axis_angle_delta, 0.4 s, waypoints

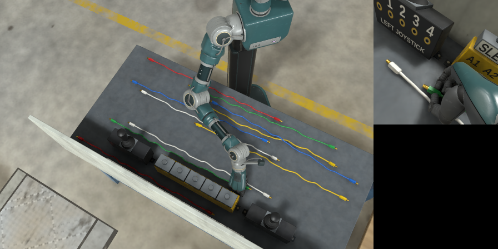R 606 -201 -1, 11 22 -97, 86 -51 -2, 2, tips 18 33 106, 18 57 108, 7 44 72, -10 41 64, -21 39 58. Base. Camera 957 -414 1760, -39 1 -92, 24 97 -9

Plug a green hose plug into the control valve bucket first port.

position: 0.0 0.0 -0.1; gripper: 0.7; thumb: 0.0 -0.4 0.0; index: 0.0 0.3 0.0; middle: 0.0 0.0 0.0; ring: 0.0 0.0 0.0; little: 0.0 0.0 0.0
base: 0.0 0.0 0.0
